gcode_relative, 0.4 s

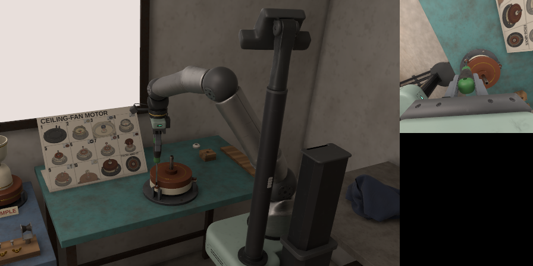R 467 236 1044, 0 0 -100, 96 -28 0, 32. Camera -845 797 1748, 79 -45 -41, -47 -88 6

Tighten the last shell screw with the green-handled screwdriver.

G91 G1 X-1.1 Y-0.4 Z0.1 A0.0 B0.1 C50.7 S0.0
